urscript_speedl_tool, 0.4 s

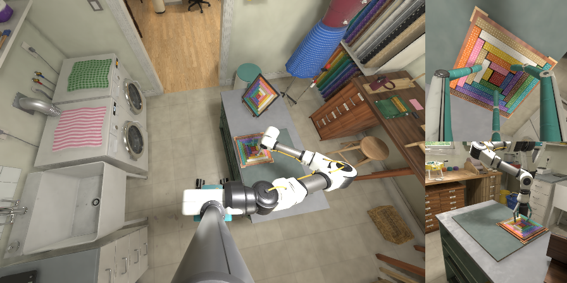R 355 1091 353, 0 100 -1, -98 0 -17, 78, tips 0 -45 199, 39 23 199, -40 23 199. Base. Camera 1165, 0 93 36, 100 1 0

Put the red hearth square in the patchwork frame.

speedl(in_tool([0.157, -0.131, -0.113, 0.00, 0.00, 0.00]), a=5)
rq_move(141)
set_thumb([0.000, 0.000, 0.000])
set_index([0.000, 0.000, 0.000])
set_middle([0.000, 0.000, 0.000])
set_base([0.000, 0.000, 0.000])
